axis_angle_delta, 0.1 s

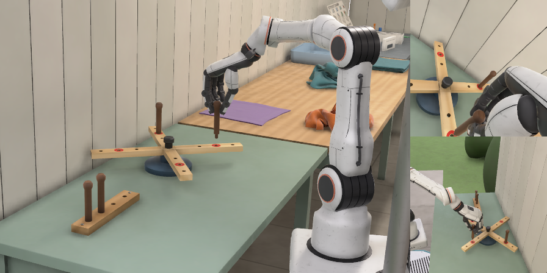R 438 -383 992, 5 0 -100, 96 -28 5, 5, tips 21 52 176, 29 84 178, 6 72 176, -18 74 172, -39 77 155. Camera 226 1677 1548, 11 -95 -30, -99 -13 4

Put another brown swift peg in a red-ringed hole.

position: 0.0 0.0 -0.5; gripper: 0.0; thumb: 0.3 1.2 -0.4; index: -0.1 -1.1 -0.4; middle: 0.0 0.0 0.0; ring: 0.0 0.0 0.0; little: 0.0 0.0 0.0
